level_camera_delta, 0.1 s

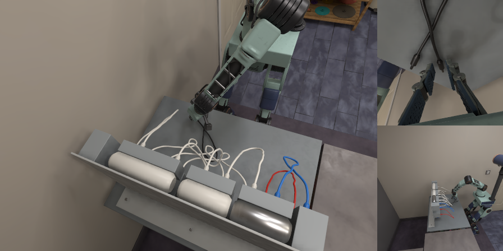R -92 911 544, -23 91 34, -82 1 -57, 27. Base. Camera 948, -12 87 47, 99 14 0

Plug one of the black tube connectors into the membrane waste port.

R498513504500501501500 B500500500
